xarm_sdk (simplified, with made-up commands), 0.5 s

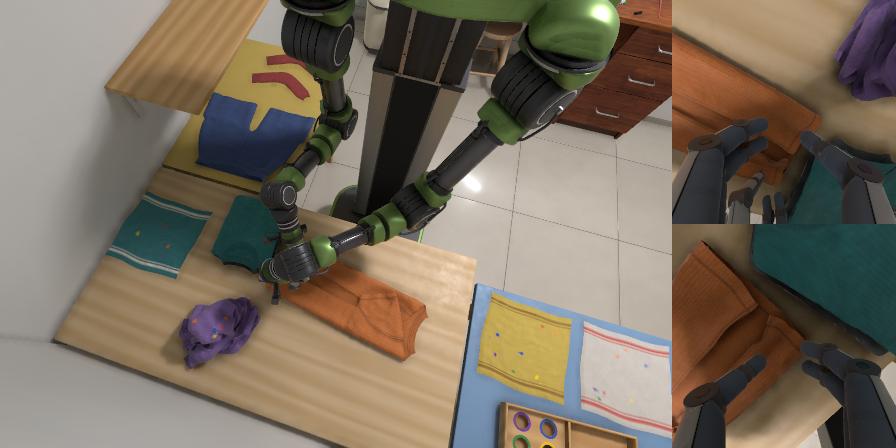R 369 -220 57, 0 -1 -100, -76 -65 0, 37, tips 0 -28 146, 12 26 147, -12 27 146. L 494 -208 91, 0 1 -100, 24 -97 -1, 34, tips 0 26 145, 12 -25 147, -12 -25 147. Base. Camera 685 5 1081, -39 -11 -91, -31 95 1
right.set_servo_cartesian([368.8, -219.6, 57.2, 179.8, -0.3, -49.6])
right.set_gripper_position(252)
right.move_thumb(0.0, -28.0, 145.8)
right.move_index(11.5, 26.4, 147.0)
right.move_middle(-11.5, 26.5, 146.3)
left.set_servo_cartesian([494.4, -207.5, 90.5, -179.6, 0.2, 14.1])
left.set_gripper_position(231)
left.move_thumb(0.0, 26.4, 145.4)
left.move_index(11.5, -25.0, 146.5)
left.move_middle(-11.5, -24.8, 146.8)
base.move(0.0, 0.0, 0.0)

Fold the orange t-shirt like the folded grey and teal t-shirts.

right.set_servo_cartesian([368.2, -219.7, 34.5, 179.8, -0.3, -49.5])
right.set_gripper_position(249)
right.move_index(11.5, 26.2, 147.1)
right.move_middle(-11.5, 26.8, 146.7)
left.set_servo_cartesian([488.9, -239.8, 46.0, -180.1, -0.1, 17.1])
left.move_thumb(0.0, 26.5, 145.3)
left.move_index(11.5, -25.1, 146.5)
left.move_middle(-11.5, -24.9, 146.7)
